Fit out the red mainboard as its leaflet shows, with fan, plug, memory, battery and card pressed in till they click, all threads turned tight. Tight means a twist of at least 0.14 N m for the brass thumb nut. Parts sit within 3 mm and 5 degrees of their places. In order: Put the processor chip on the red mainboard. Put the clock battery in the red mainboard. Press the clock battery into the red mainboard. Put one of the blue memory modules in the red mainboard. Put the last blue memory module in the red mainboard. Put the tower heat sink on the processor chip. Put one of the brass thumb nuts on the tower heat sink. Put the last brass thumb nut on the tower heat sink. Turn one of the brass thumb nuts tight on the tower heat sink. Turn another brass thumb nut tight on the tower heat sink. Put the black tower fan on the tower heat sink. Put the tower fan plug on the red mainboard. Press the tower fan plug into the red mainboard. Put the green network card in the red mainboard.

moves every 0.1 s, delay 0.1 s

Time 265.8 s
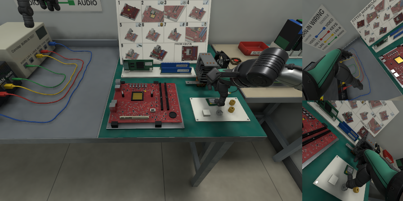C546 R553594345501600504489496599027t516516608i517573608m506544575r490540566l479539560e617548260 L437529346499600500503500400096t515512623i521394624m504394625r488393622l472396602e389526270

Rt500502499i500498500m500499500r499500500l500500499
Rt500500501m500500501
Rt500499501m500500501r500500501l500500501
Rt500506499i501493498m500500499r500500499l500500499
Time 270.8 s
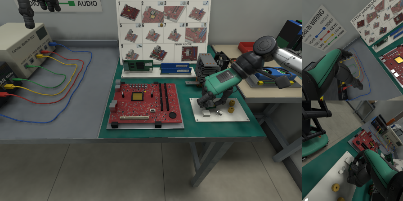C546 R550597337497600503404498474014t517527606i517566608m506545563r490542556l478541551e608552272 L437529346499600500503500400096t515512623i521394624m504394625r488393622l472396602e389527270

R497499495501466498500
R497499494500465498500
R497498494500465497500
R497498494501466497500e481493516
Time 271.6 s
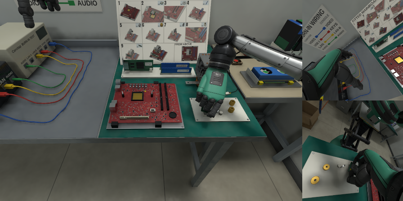C546 R547597332499600503473503404014t517527606i517566608m506545563r490542556l478541551e593545286 L437529346499600500503500400096t515512623i521394624m504394625r487393622l472396602e389526270

R499503497500482499500e493485505
R500508498500492499500
R500507500e498497501
R500504500500500500500
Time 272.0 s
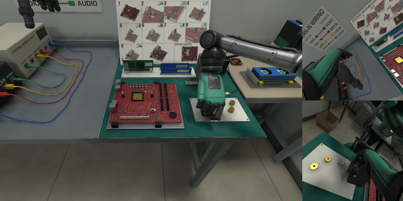C546 R547599331500600503500503400014t517527606i517566608m506545563r490542556l478541551e590540289 L437529346499600500503500400096t515512623i521394624m504394625r487393622l472396602e389527270

hold
R500500500
hold
Rt500503499i500497499
Rt500499500i500499500
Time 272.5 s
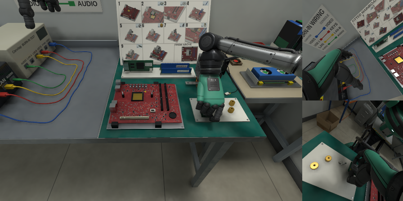C546 R547600331500600503500503400014t517527607i517566608m506545563r490542556l478541551e589539289 L437529346499600500503500400096t515512623i521394624m504394625r488393622l472396602e389527270

Ri500501500
Rt500498500i500502500
Rt500498500i500503500
hold
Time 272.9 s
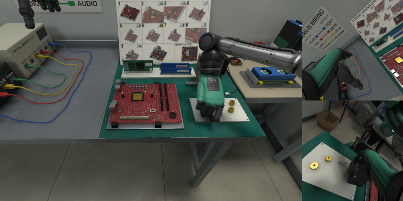C546 R547600331500600503500503400016t517526607i517567607m506545563r490542556l478541551e589539289 L437529346499600500503500400096t515512623i521394624m504394625r488393622l472396602e389527270

hold
hold
R500493499500502500500
R500482499500507500500
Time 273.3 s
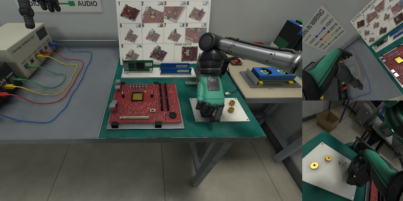C546 R547600331500600503500503400018t517524607i517569607m506545563r490542556l478541551e589539289 L437529346499600500503500400096t515512623i521394624m504394625r487393622l472396602e389527270

R500479499501515501500m500499504r500498502l500499502
R500487499501525501500m500499506r500498506l500499503
R500495500500532502500m500500506e517500489
R500498500500535502500m500500506l501499505e520500487
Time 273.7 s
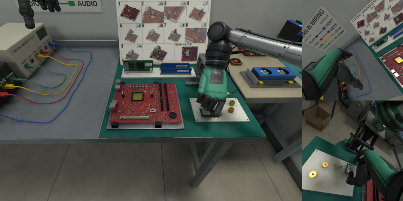C546 R547593331500600504478504402018t517524607i517569607m506544566r490540559l478540553e593538287 L437529346499600500503500400096t515512623i521394624m504394625r488393622l472396602e389527270

R500498500500535502500m500499505r500500502
R500497500500535502500m500499504r500500502l501499504
R500497500500535502500r500500502l500500502
R500497499500535502500r500500502e523498478
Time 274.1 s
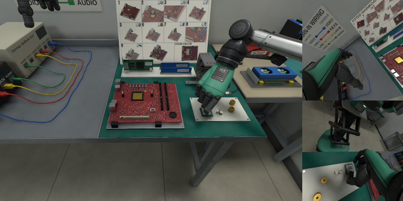C546 R547592331500600503433503426017t517524607i517569607m506543573r490540563l479539558e602538280 L437529346499600500503500400096t515512623i521394624m504394625r487393622l472396602e389526270

R500498499500535502500r500500502l500500501
R500497500501535502500
R500497500501535502500
R500497500500535502500e518495475
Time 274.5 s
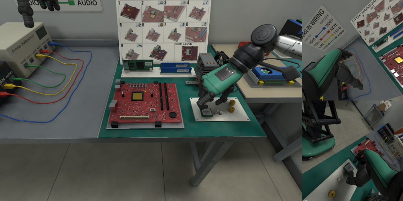C546 R547591331500600503405501470017t517524607i517569607m506543574r490540566l478539560e611538270 L437529346500600500503500400096t515512623i521394624m504394625r487393622l472396602e389526270

R500497499500535502500
R500497500501534502500
R500497500501534502500
R500497500500535502500
